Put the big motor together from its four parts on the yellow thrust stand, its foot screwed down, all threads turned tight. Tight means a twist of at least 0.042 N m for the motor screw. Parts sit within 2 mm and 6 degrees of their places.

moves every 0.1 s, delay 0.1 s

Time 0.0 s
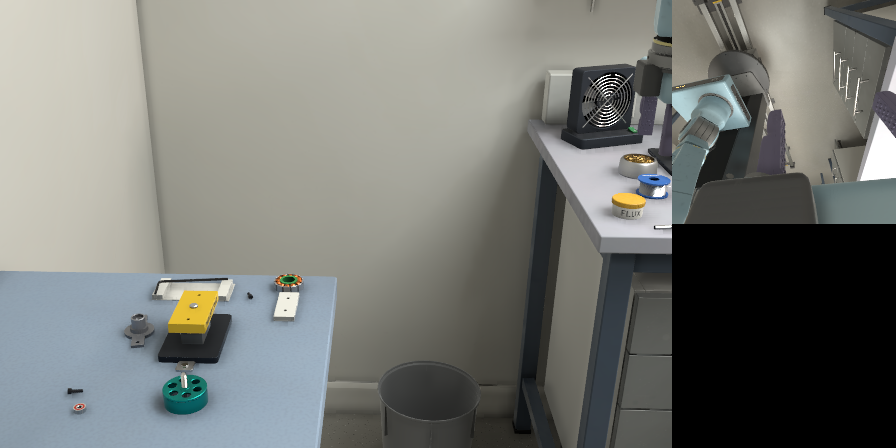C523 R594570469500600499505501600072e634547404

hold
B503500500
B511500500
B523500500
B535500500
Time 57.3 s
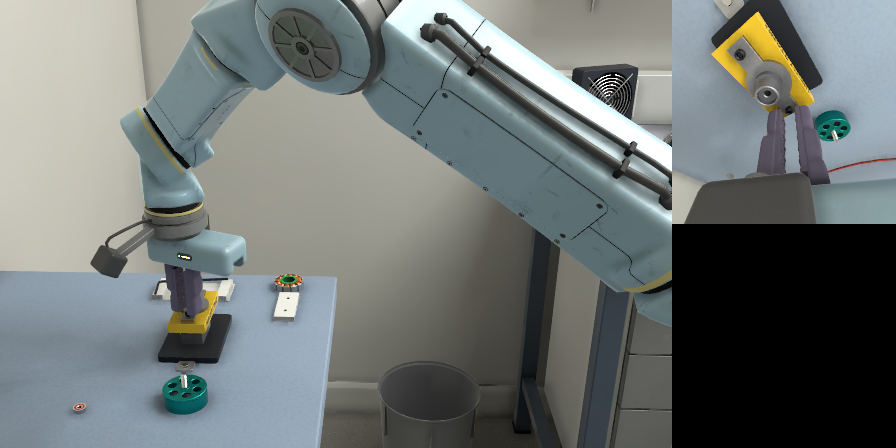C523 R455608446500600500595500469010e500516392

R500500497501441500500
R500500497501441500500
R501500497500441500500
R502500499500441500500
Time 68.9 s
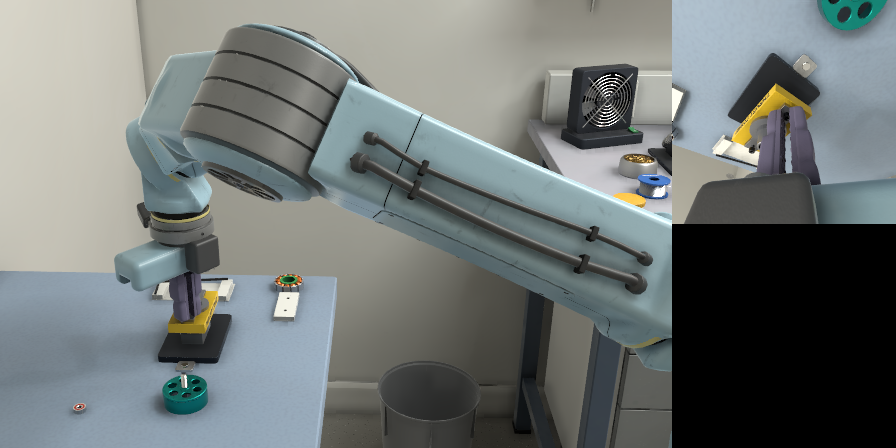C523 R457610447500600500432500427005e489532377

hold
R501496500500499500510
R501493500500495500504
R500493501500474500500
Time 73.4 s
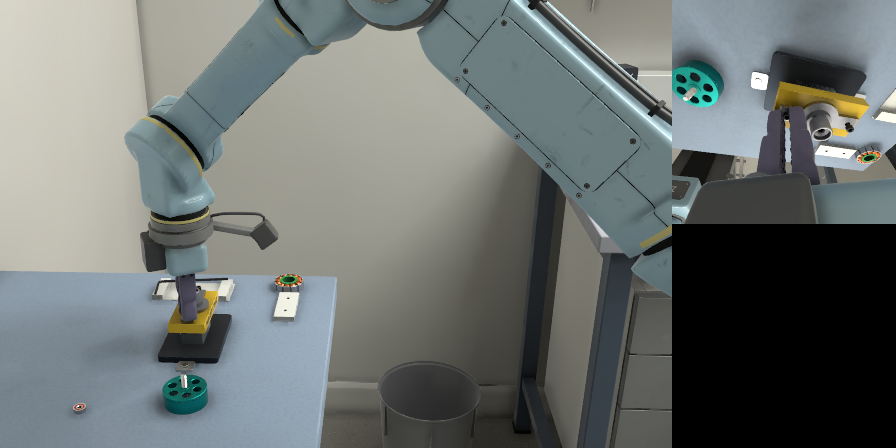C523 R457610446500600500472500596005e514511412

R498500499500559500500
R498500500500559500500
R498500500500560500500
R498500501499559500500
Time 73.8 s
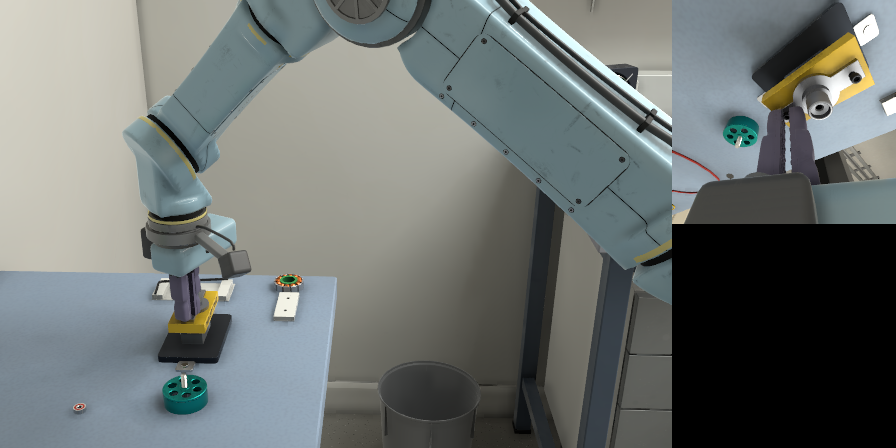C523 R456610446500600500558500581005e508512404

R499500501499559500500
R499500501499560500500
R499500501499560499500e485511479
R500500501499559499500
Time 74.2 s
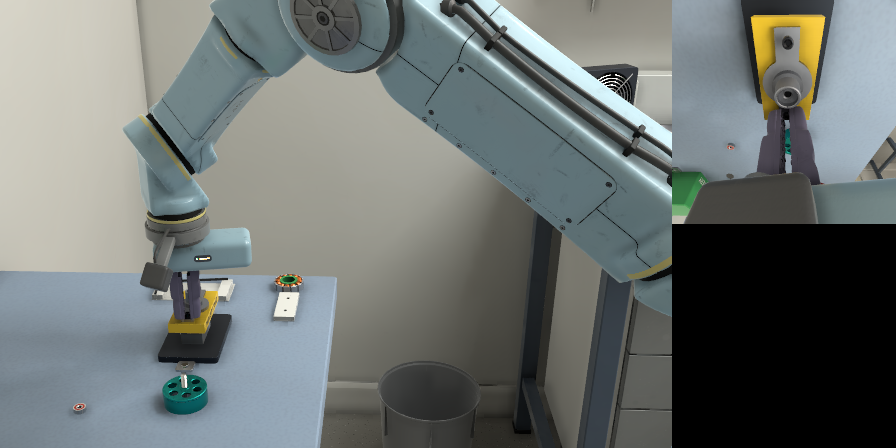C523 R456610446500600500600500505005e503514396

R500500501500559500500
R501500501500559500500
R501500501500560500500
R501500501500559500500
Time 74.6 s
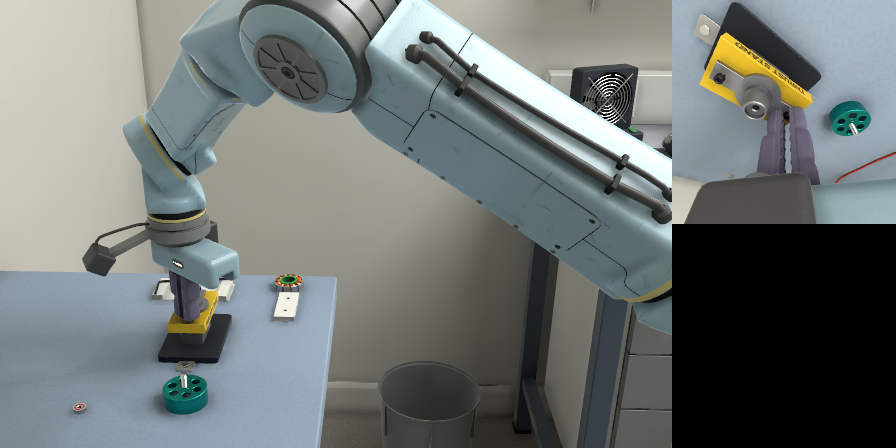C523 R456610447500600500566500425005e497520388

R502500500500559500500
R502500500500560500500
R502500499500559500500
R502500499500557500500
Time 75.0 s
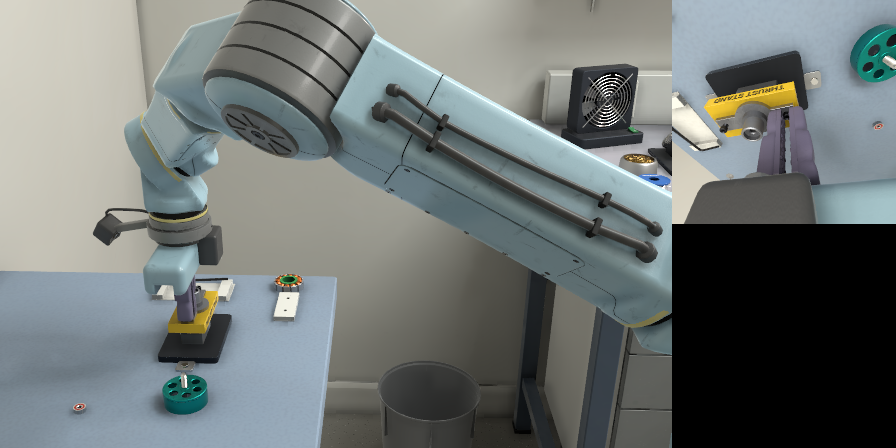C523 R456610447500600500482500402005e491527381

R502500499500540500500
R501500499500516500500
hold
hold
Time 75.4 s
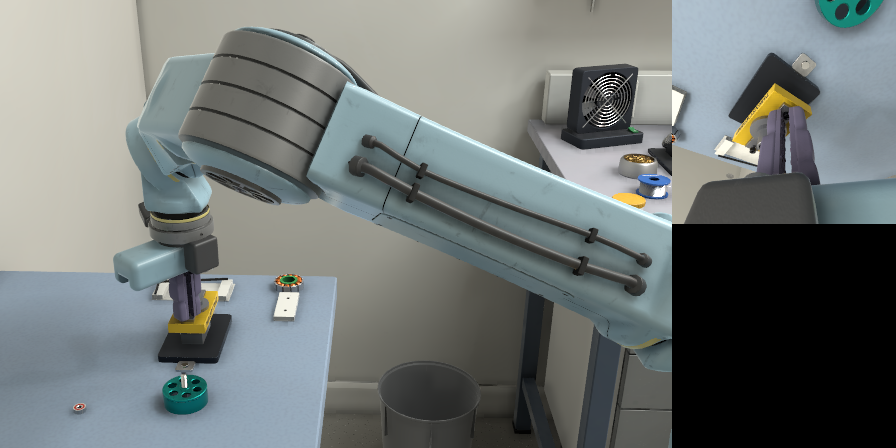C523 R457610447500600500431500428005e488532376

R501496500500499500510
R502493500500495500504
R501494500500475500500
R499499501500452499500
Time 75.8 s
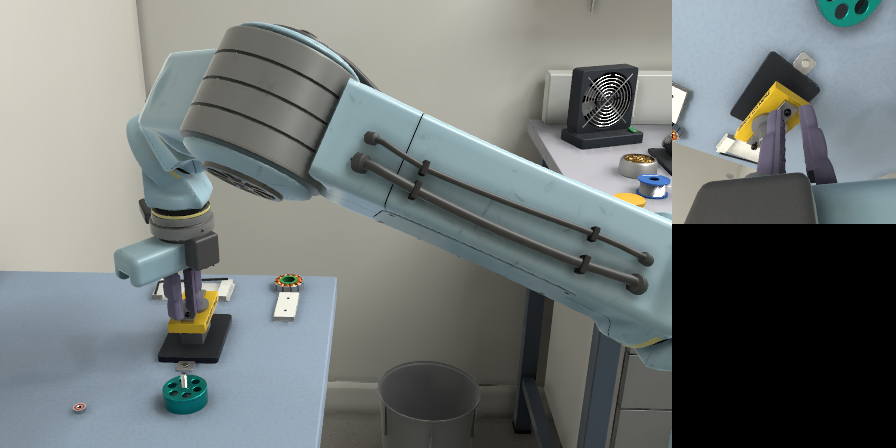C523 R457608447500600500433500426015e489531376

R498500502500442499500
R497500501500440500500
R497499500500440500500
R498499500500440500500
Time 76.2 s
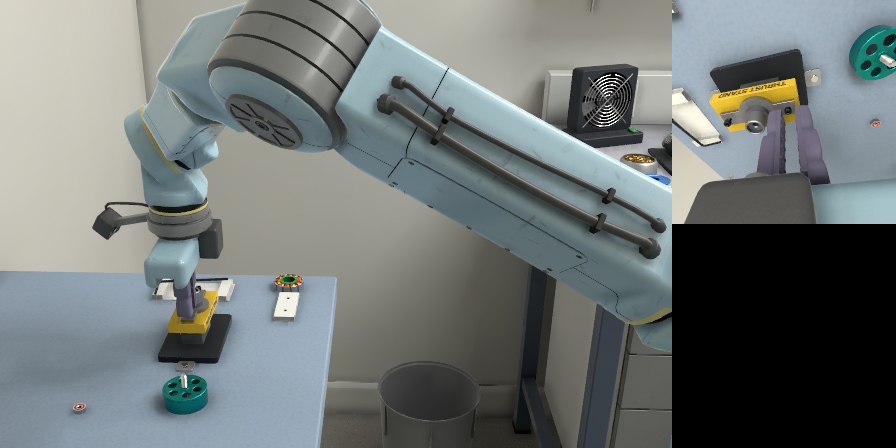C523 R456608447500600500506500400010e494523383

R498500499500441500500
R498500498500441500500
R498500497500441500500
R499500498500440500500
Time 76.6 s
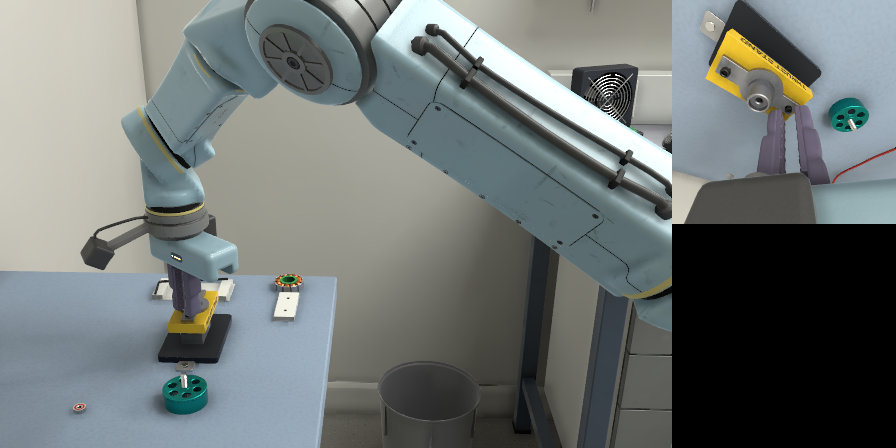C523 R455608447500600500582500442010e499517391

R500500498500441500500
R500499498500442500500
R501500498501441500500
R502500498501441500500
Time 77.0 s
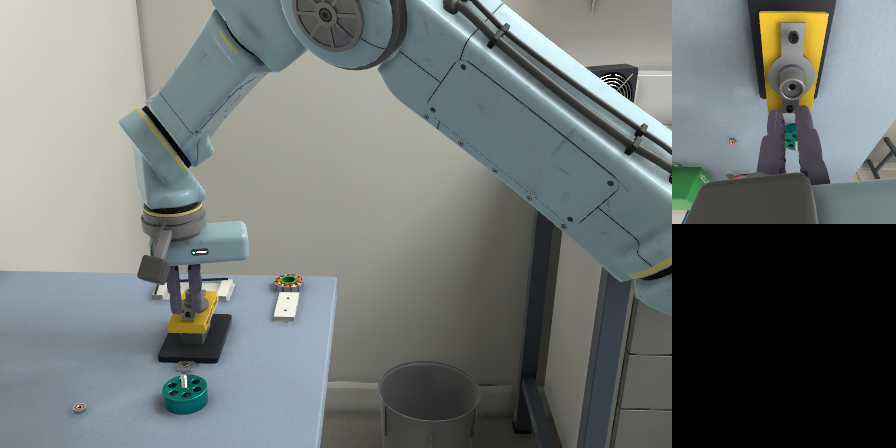C523 R455608446500600499596500528010e505513398

R502500498500440500500
R502500499500440500500
R502500499500441500500
R503499499500441500500
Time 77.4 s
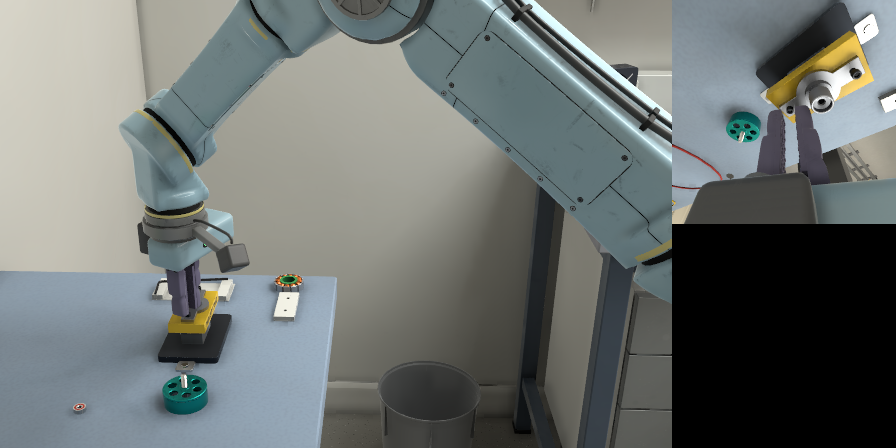C523 R456608445500600500538500593010e510511406

R503500500501441500500
R502500501501441500500
R502500501500440500500
R502500502500441500500
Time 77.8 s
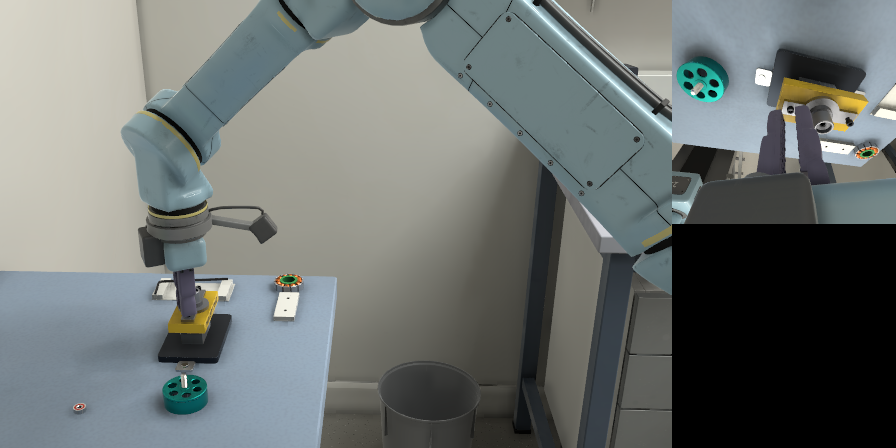C523 R457608445500600500451500587010e515510413

R502500503500442500500
R501501502500443500500
R500504503500444500500
R500506503500446500500
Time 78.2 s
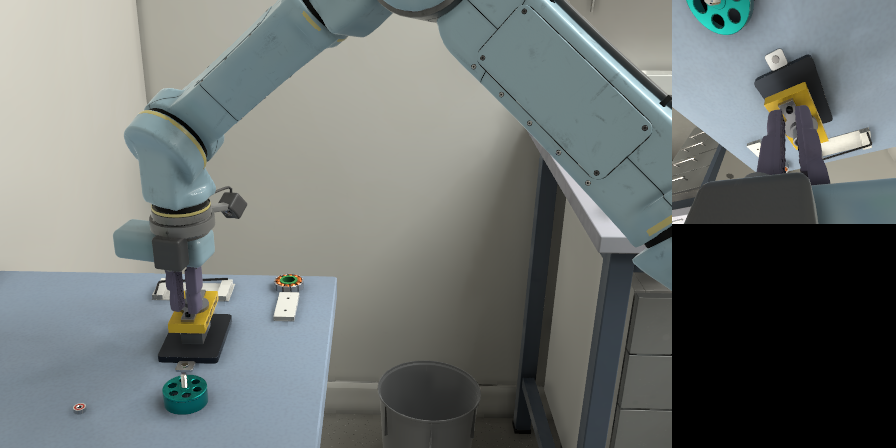C523 R457608446500600500401500517010e520511421

R500505502500463500500
R500502501500485500500
hold
hold
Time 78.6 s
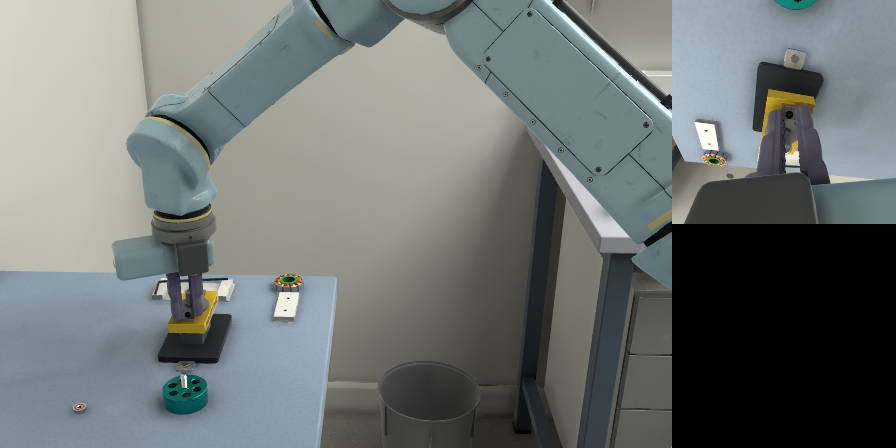C523 R457610446500600500407500463010e522514426

hold
hold
R499500500500500500490
R499500500500504500500
R499500499499524500500
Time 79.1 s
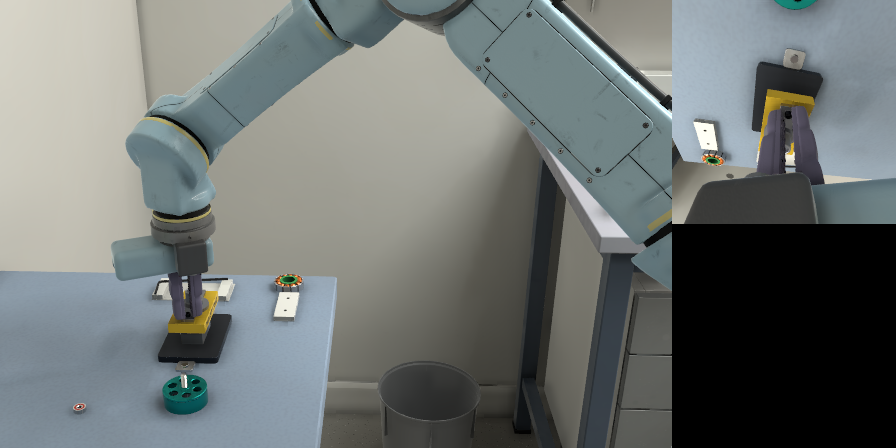C523 R457610446500600500407500464006e522514426

R500500498499545500500
R500500498500555500500
R500500498500557500500
R499500498500558500500
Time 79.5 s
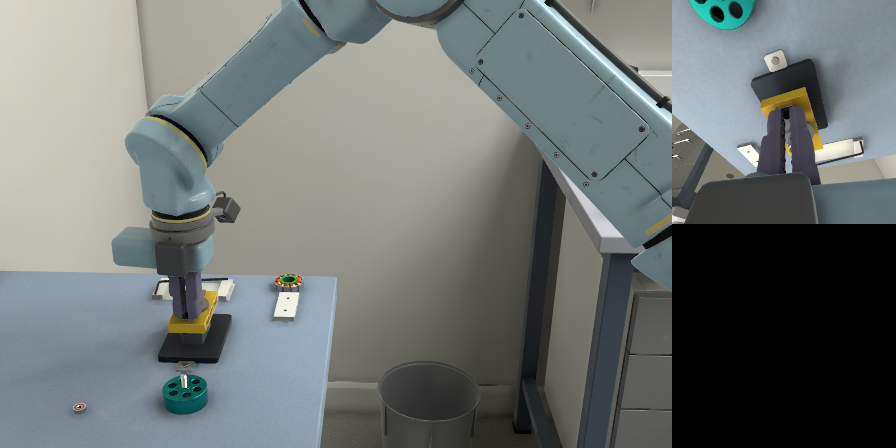C523 R457610446500600500404500529005e519512422

R499500498500559500500e487497479
R499500498500559499500
R498500499500559499500
R498500499500560500500
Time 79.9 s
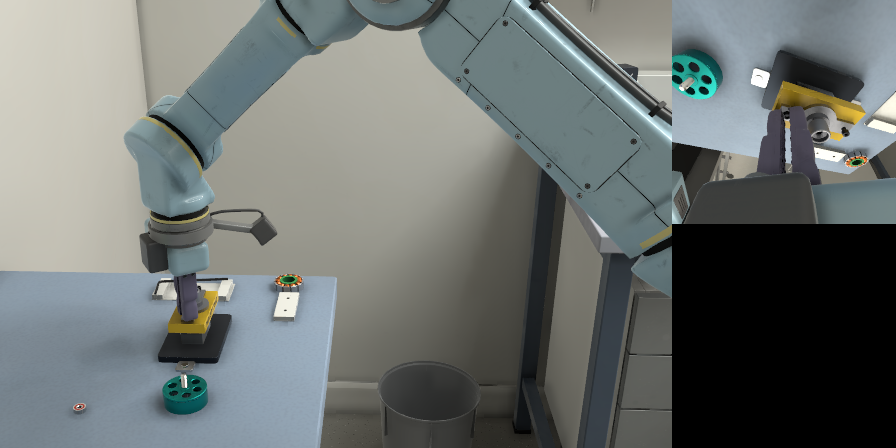C523 R457610446500600500462500592005e515511414

R498500499500560500500
R498500500499559500500
R498500500499560500500
R499500500499560500500
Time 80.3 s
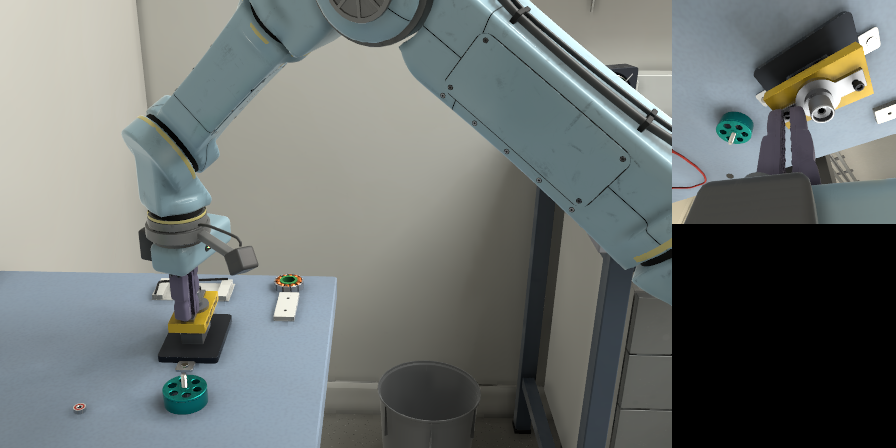C523 R456610446500600500549500587006e510511406

R499500500500560500500
R499501500499559499500
R499501500499559500500
R499501501499559500500
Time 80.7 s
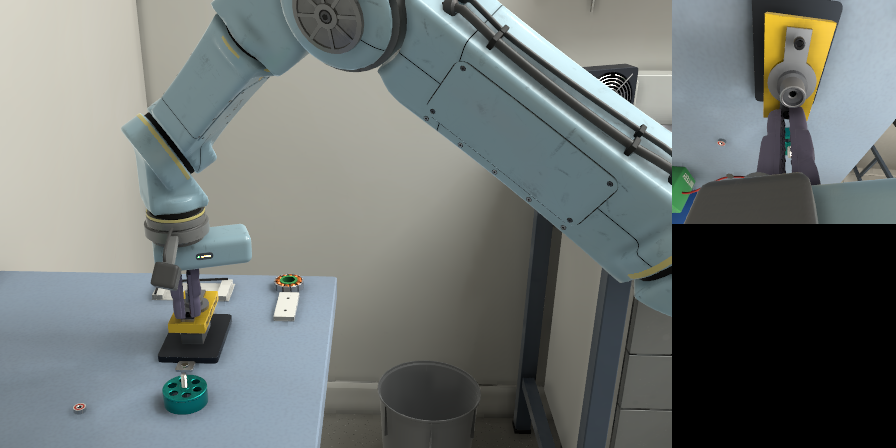C523 R456610446500600500599500516005e504514398

R500501501499559500500
R500501501500560500500
R501501501500558500500
R501501501500540500500
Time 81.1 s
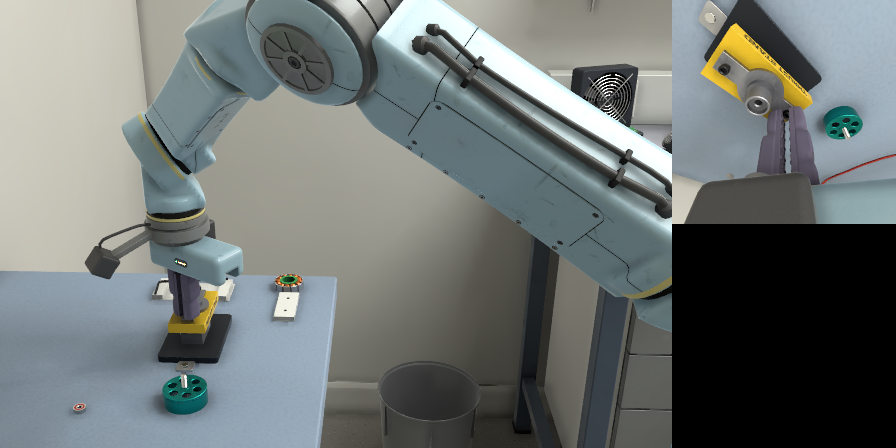C523 R456610446500600500574500433005e499518390

R501501501500516500500
hold
hold
R501501500500499500510
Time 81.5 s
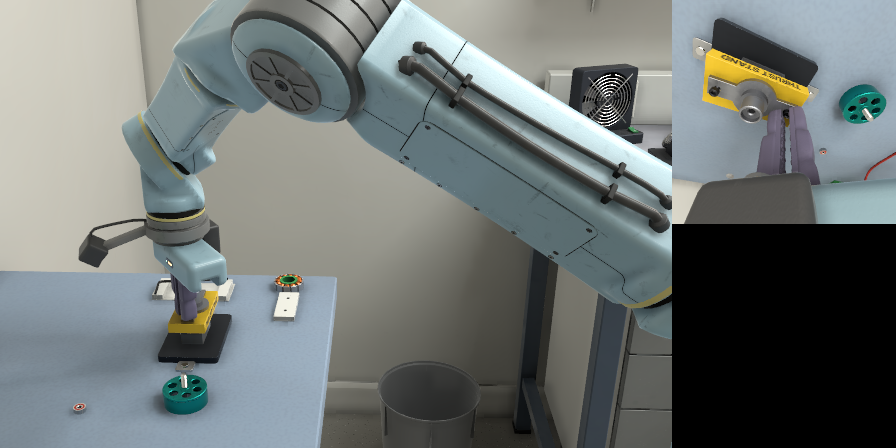C523 R456610447500600500555500417005e496520387

R501501500500499500504
hold
hold
hold
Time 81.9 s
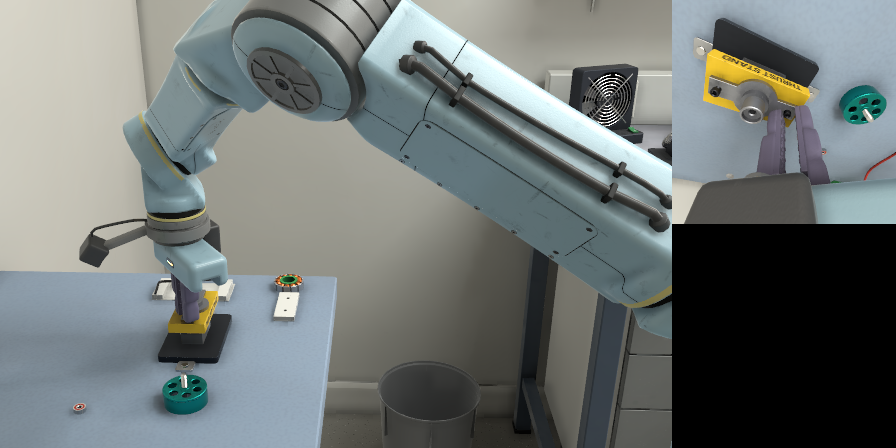C523 R456610447500600500556500417010e497520387

R501500500
R500498500
R500493500
R500488500
R500489501500500500500
R500492501
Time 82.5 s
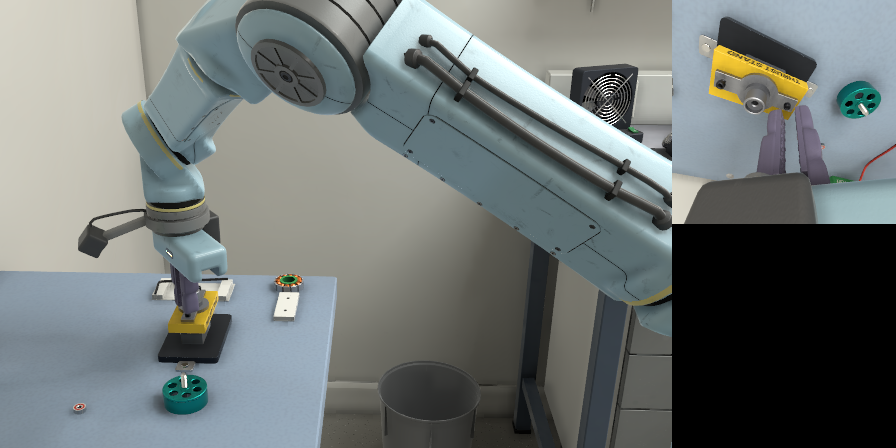C523 R456606447500600500556500417010e497519387

R500496500
hold
R500500500
hold
hold
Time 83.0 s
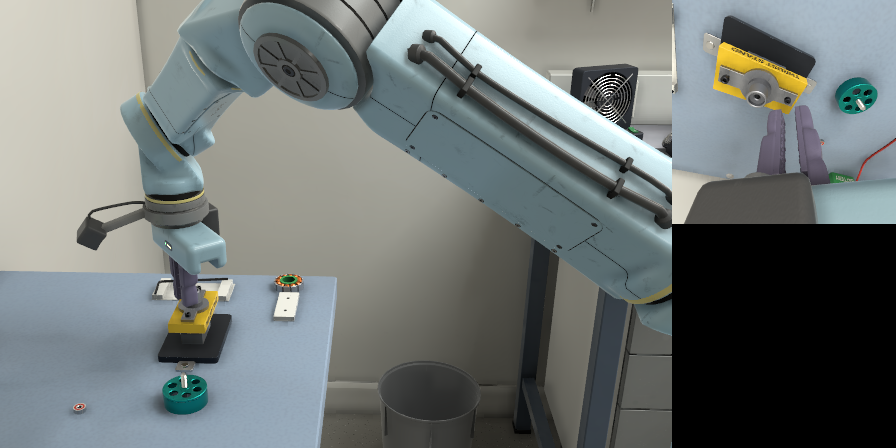C523 R456605447500600500556500417010e498518387

R500498501500494500500
R500496502500485500500
R501495503500473500500
R501495504500462500500
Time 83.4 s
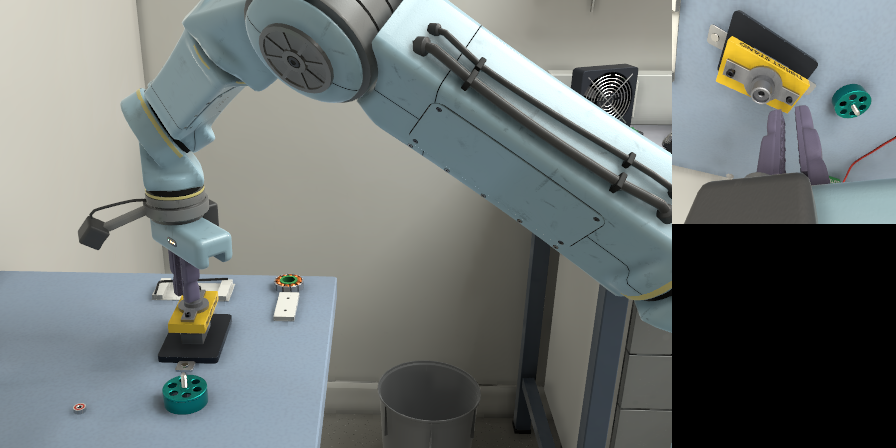C523 R456604447500600500568500427010e499517388

R501495506500455500500
R501496506500452500500
R501497506500450500500
R501498505500451500500
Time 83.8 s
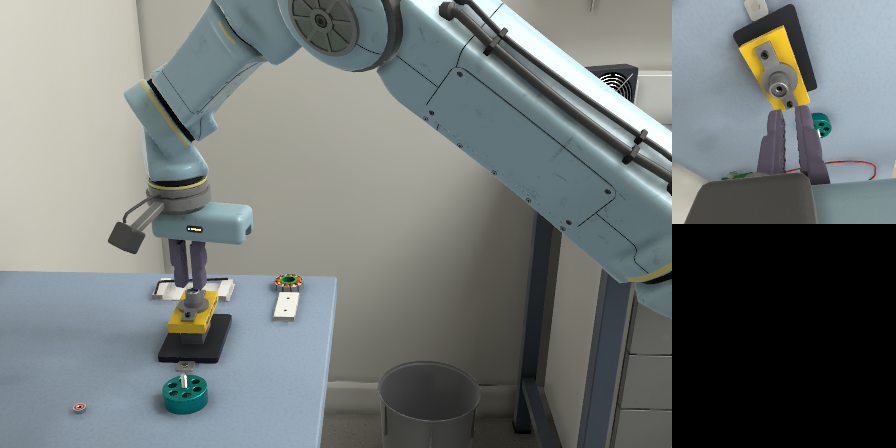C523 R456602450500600500599500487010e504513395

R501498505500451500500
R501499506501450500500
R501500506501450500500
R501499505500451500500
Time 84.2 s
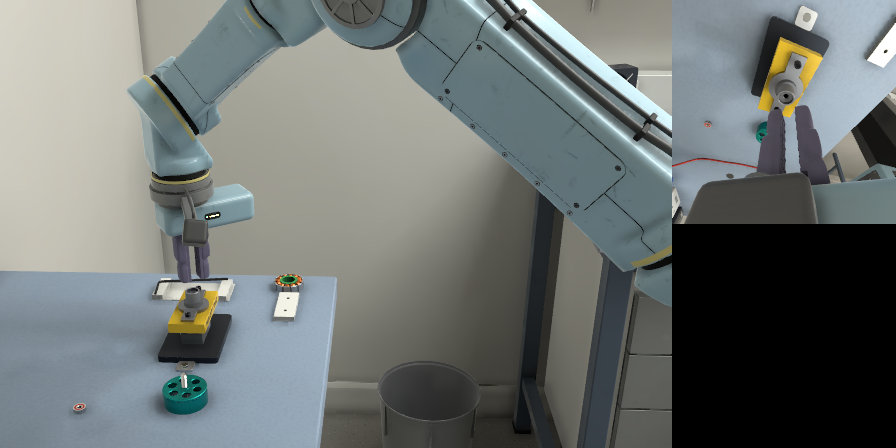C523 R457601452500600500581500559010e509511403

R501499505500451500500
R502500506500451500500
R502501506500451500500
R501501506500450500500
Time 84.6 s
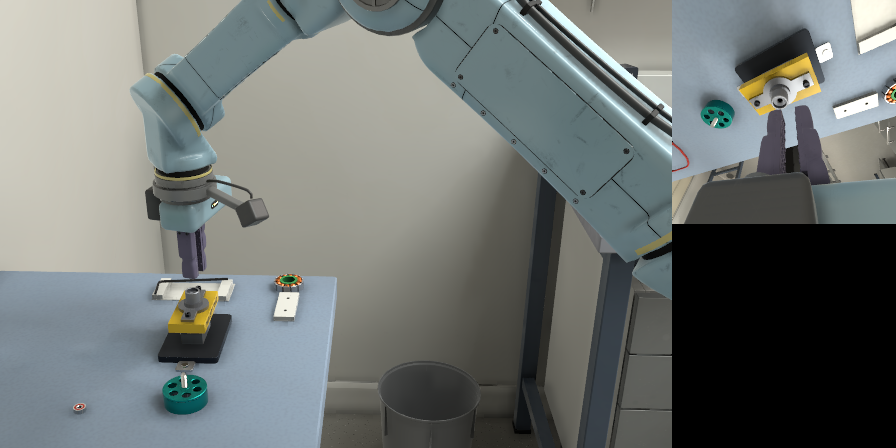C523 R457601455501600500520500598010e513510410

R501501505500450501500
R501501505500450501500
R502501506500451500500
R501501506501450500500
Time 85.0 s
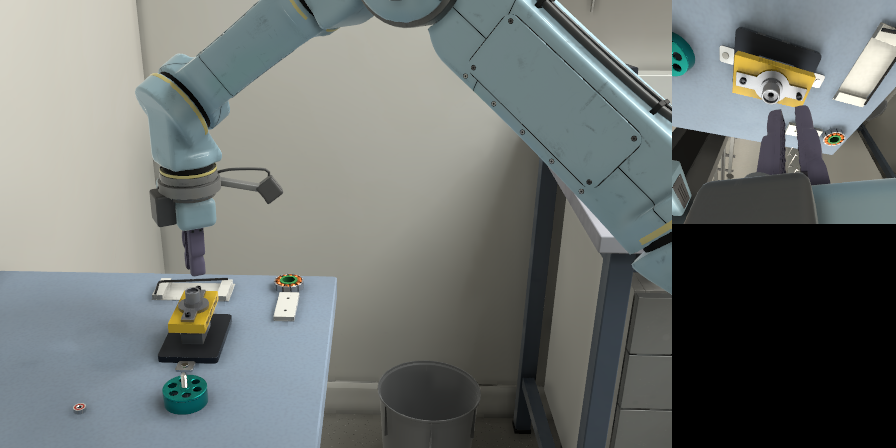C523 R458602457500600500447500585010e517511418

R501502506500451500500
R502503505500451500500
R501505506500453500500
R501505505500458500500
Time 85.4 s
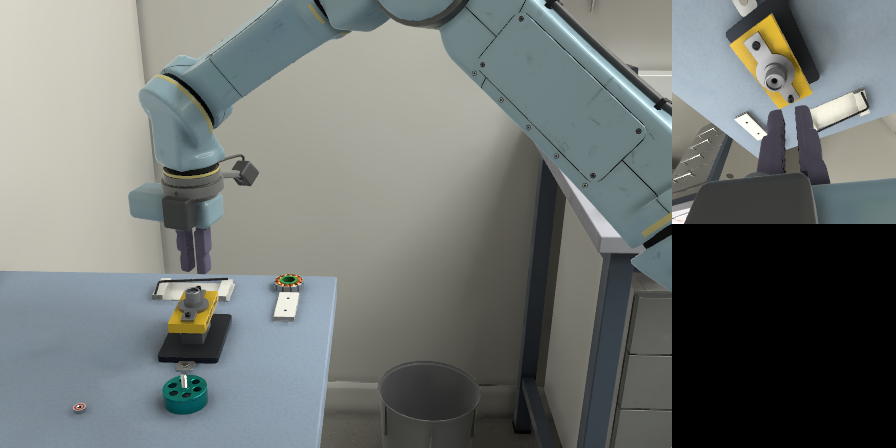C523 R458603460500600500404500527010e521513424

R501505504500469500500
R501505502500480500500
R500503501500490500500
hold
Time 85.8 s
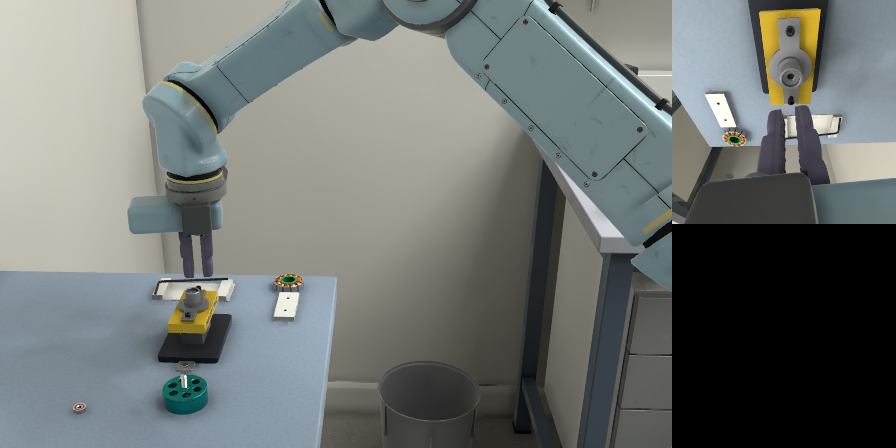C523 R459605461500600500401500485010e523515429

hold
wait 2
R500503500
R499506500
R499510499
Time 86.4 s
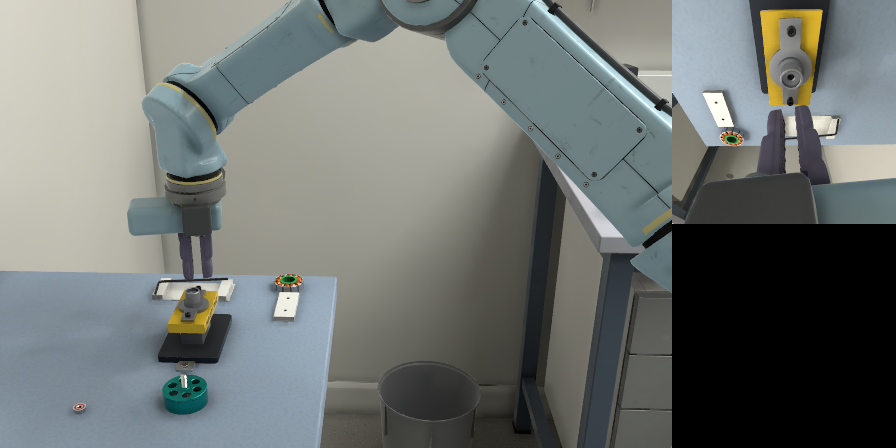C523 R458605461500600500401500485010e523516429

R499511499
R500509500
R500506500
hold
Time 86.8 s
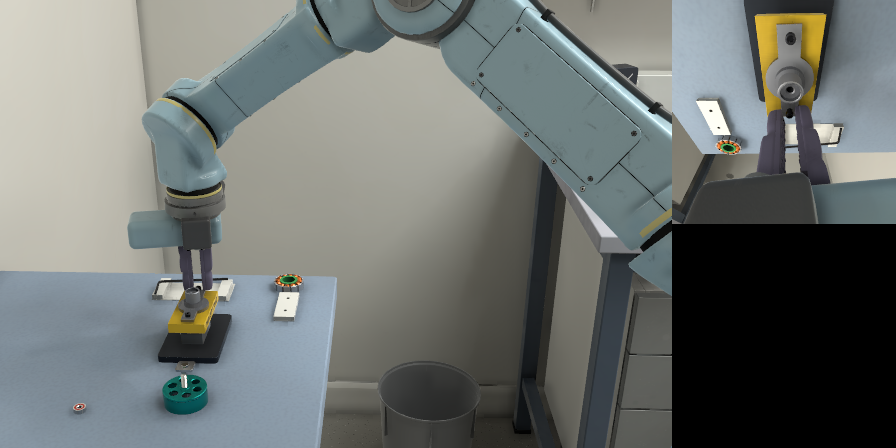C523 R458609461501600500401500485010e522518430

hold
hold
R499500500500500500490
R498500499500504500500
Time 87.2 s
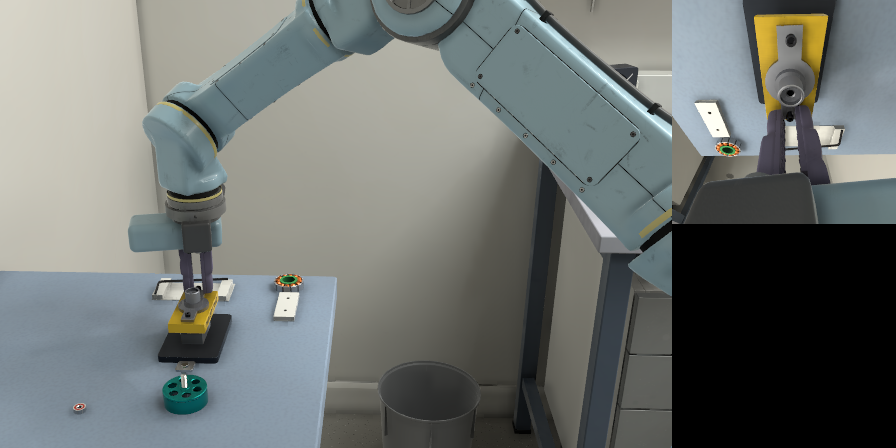C523 R458610461500600500401500485010e522518430

R499500499500522500500
R500500498500543500500
R500500498500553500500
R500500498500556500500
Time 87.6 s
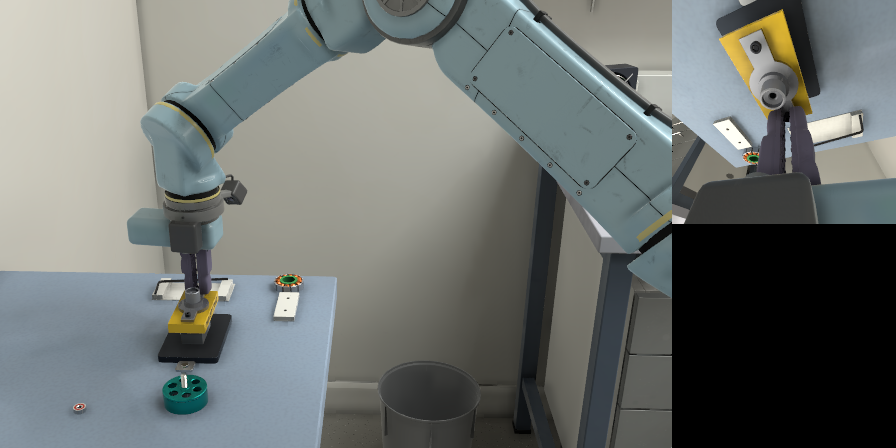C523 R458610460500600500404500528005e520518427

R499500498500557500500e487497483
R499500498500557500500
R499500498499558500500
R498500499499559500500
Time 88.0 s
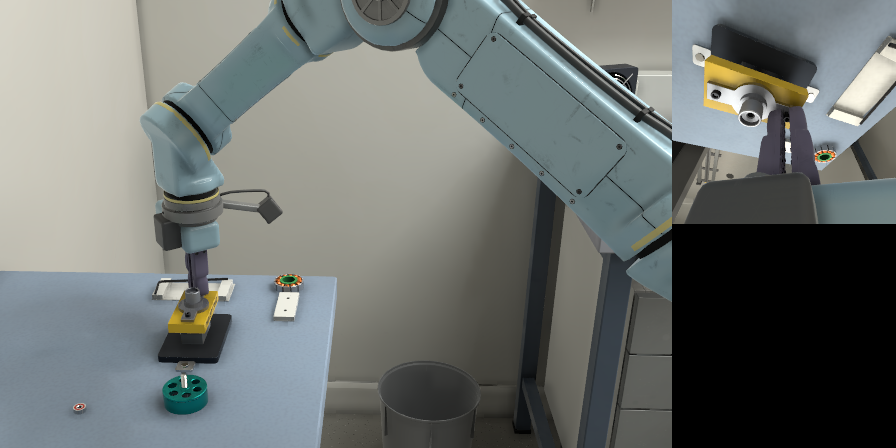C523 R457610460500600500458500591005e515516421

R498500499500559500500
R498500499500560500500
R498500500499559500500
R498500500499559500500
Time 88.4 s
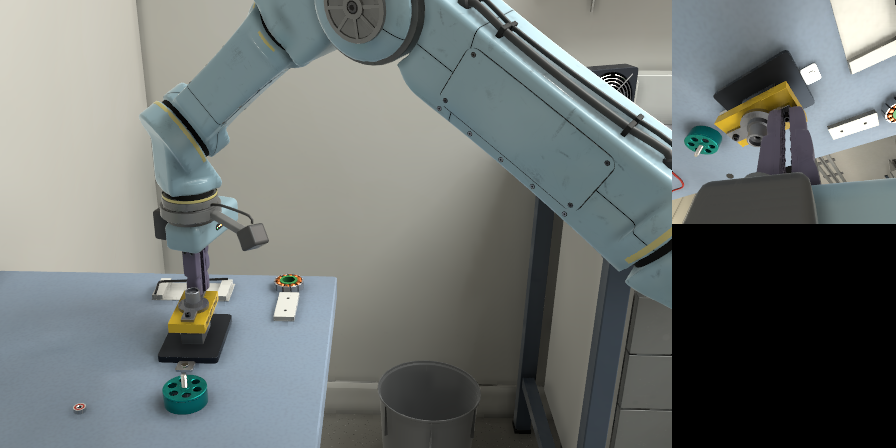C523 R457610460500600500544500590005e510517414

R498500500499560500500
R499500501499559500500
R499500501499560500500
R499500501499559499500
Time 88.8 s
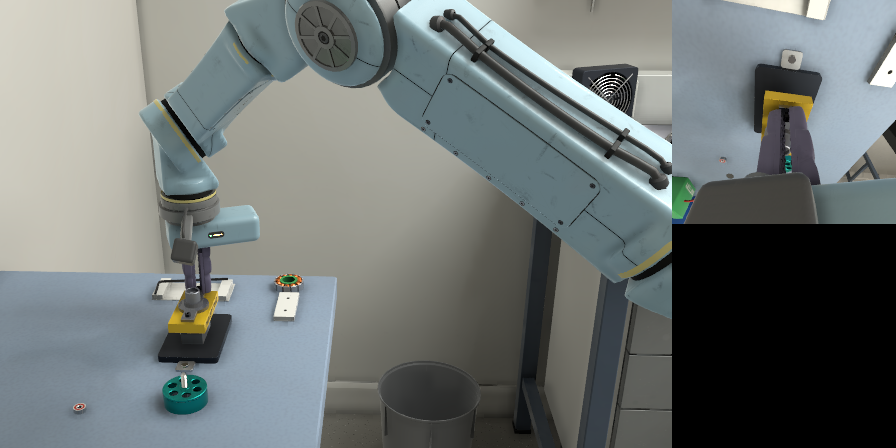C523 R456610460500600500598500521005e504519407

R500500501499560500500
R500500501500560500500e485512483
R501500501500559500500
R501500501500560500500
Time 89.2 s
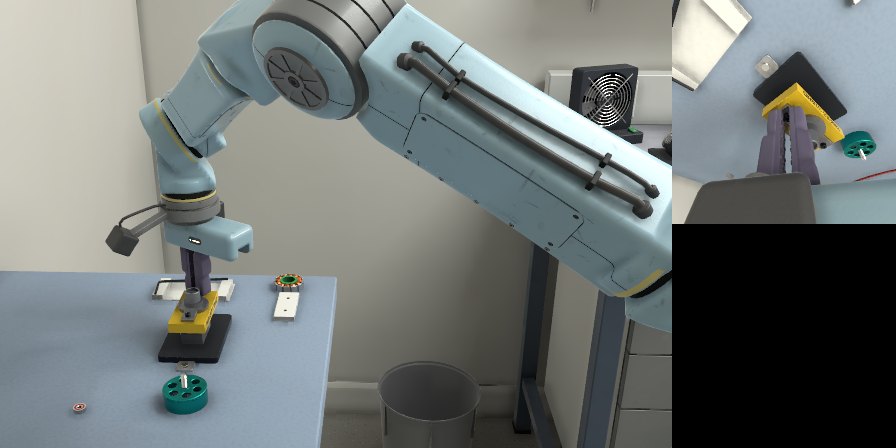C523 R456610461500600500577500436005e498523401

R501500500499559500500
R502500500499559500500
R502500500500559500500
R502500499500559500500
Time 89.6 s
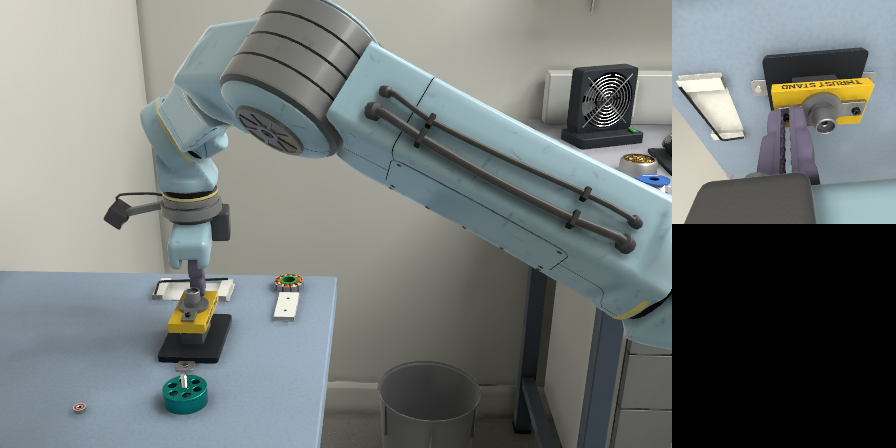C523 R457610461500600500498500400005e493529394

R502500499500560500500
R502500499500559500500
R502500499500544500500
R501500499500520500500
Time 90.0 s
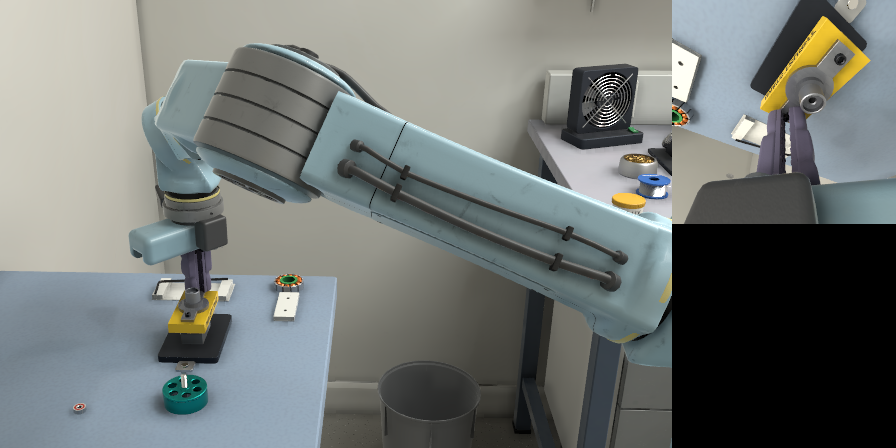C523 R457610461500600500422500437005e488537389

hold
hold
R501497500500499499510
R502493501500495499504
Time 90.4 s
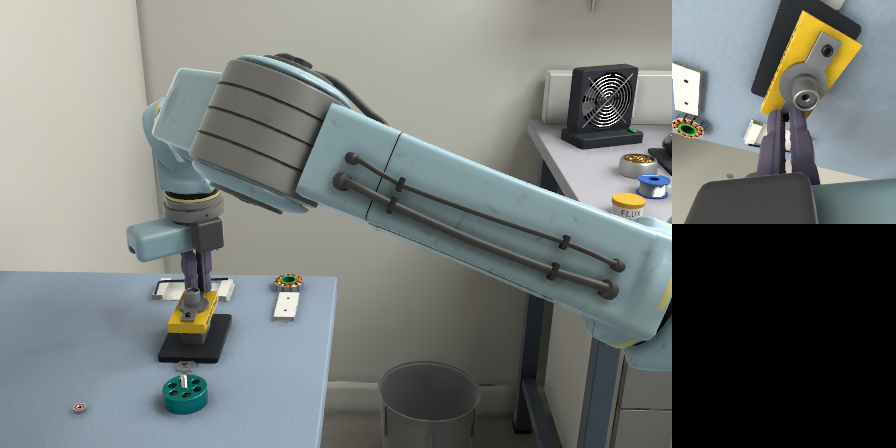C523 R457610461500600500417500445005e487539388

R501494501500475500500e505490505
R499499502500453500500e508486510
R498500502500442500500
R498499502500440500500
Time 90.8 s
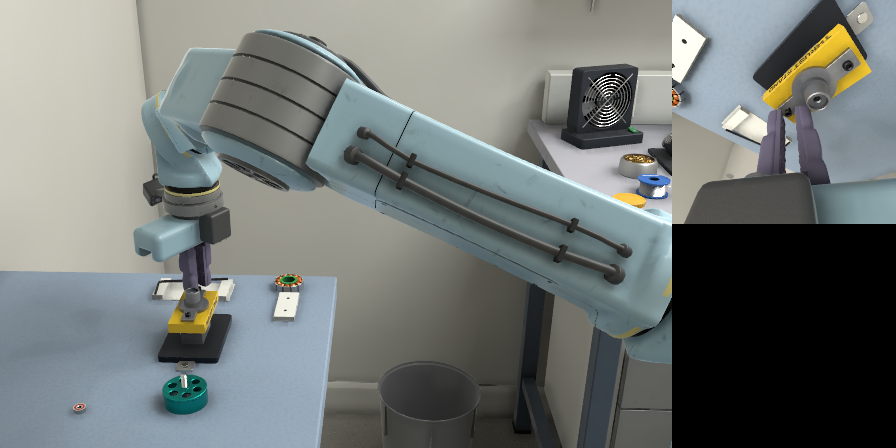C523 R457608462500600500452500413010e489535390

R498500501500440500500
R497500500500440500500
R498499499500441500500
R498499499500440500500
